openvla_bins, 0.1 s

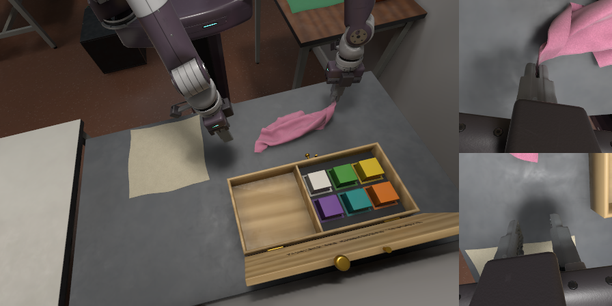R -10 -62 652, 30 40 87, 20 86 -47, 35. L 352 -188 765, 10 57 82, -99 0 12, 2. Base. Camera 1475, -10 -46 -88

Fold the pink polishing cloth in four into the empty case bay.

128 128 128 128 128 128 95 130 132 123 131 128 128 10 128 128 128
